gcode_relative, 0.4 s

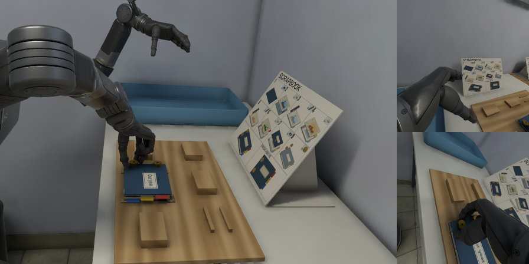R 429 -80 48, 0 0 -100, 67 74 0, 33, tips 15 23 124, 23 71 125, 6 70 125, -10 40 66, -21 39 60. L 547 282 292, 21 -72 -65, -96 -3 -28, 96, tips 15 12 123, 21 -106 124, 4 -106 125, -13 -107 122, -28 -104 102. Base. Camera 405 -1064 521, 18 92 -36, 98 -16 10

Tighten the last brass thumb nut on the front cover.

T1 G91 G1 X1.2 Y-0.1 Z1.1 A0.0 B0.1 C24.2 S32.6
T2 G91 G1 X0.0 Y0.5 Z-0.1
